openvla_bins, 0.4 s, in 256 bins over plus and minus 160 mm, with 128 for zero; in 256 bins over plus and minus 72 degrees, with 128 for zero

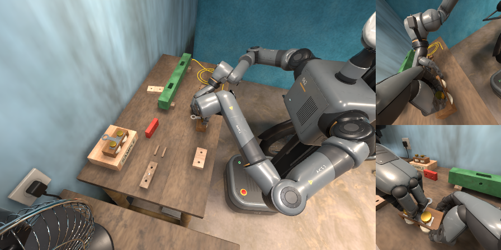R 72 -68 886, 5 96 29, -100 3 9, 43, tips 16 17 123, 26 76 124, 6 76 124, -14 43 56. L 78 -25 816, -6 62 78, -7 78 -63, 18, tips 17 -30 123, 25 -65 124, 6 -64 124, -13 -40 64. Base. Camera 674, 6 -62 -78

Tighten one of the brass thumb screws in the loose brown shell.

128 128 128 128 128 128 75 128 128 128 128 128 128 128 128 128 128 128 128 128 127 129 132 81 69 63 128 130 128 128 126 128 128 126 128 128 128 128 128 128 128
